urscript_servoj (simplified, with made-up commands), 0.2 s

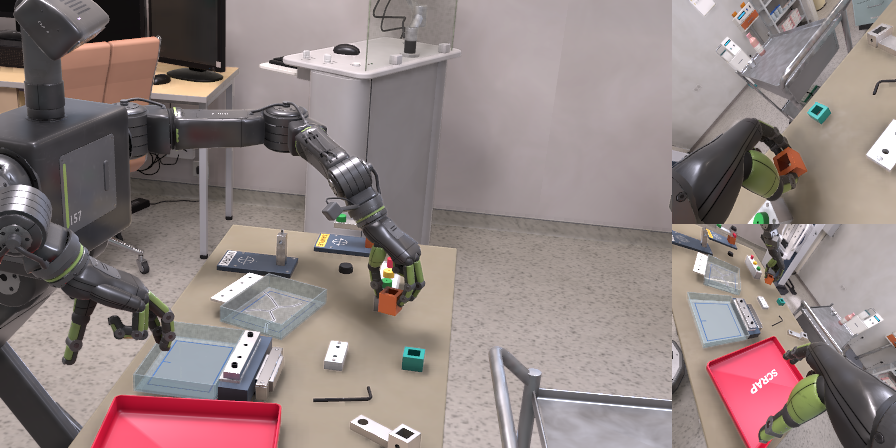R joints 23 76 9 107 102 -90 -22, 390 -387 188, 0 2 -100, 71 70 1, 96, tips 15 -12 123, 24 105 124, 6 106 125, -10 40 66, -21 39 60. L joints 91 34 -93 83 65 -60 48, 623 137 72, 0 0 -100, -99 16 0, 28, tips 15 -24 124, 23 -67 125, 6 -67 125, -10 -40 61, -21 -40 55. Torso joints 369. Base. Camera 938 -1239 759, -28 89 -37, 95 32 5
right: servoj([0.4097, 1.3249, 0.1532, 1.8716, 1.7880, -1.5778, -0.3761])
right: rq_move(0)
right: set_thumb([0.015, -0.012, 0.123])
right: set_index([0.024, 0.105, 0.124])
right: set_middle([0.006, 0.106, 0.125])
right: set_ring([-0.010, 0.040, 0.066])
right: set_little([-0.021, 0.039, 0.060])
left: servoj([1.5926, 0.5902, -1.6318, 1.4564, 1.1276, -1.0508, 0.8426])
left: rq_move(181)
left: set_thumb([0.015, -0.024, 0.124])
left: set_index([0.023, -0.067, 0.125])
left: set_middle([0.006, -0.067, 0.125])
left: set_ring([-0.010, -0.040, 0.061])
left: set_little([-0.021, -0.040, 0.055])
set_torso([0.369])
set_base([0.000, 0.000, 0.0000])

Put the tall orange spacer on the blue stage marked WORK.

right: servoj([0.4103, 1.3251, 0.1522, 1.8714, 1.7880, -1.5775, -0.3762])
right: set_index([0.023, 0.106, 0.124])
left: servoj([1.6585, 0.5897, -1.5855, 1.4504, 1.1966, -1.1301, 0.7936])
left: rq_move(221)
left: set_thumb([0.017, -0.053, 0.115])
left: set_index([0.022, -0.054, 0.121])
left: set_middle([0.005, -0.053, 0.119])
left: set_ring([-0.010, -0.040, 0.059])
left: set_little([-0.021, -0.040, 0.053])
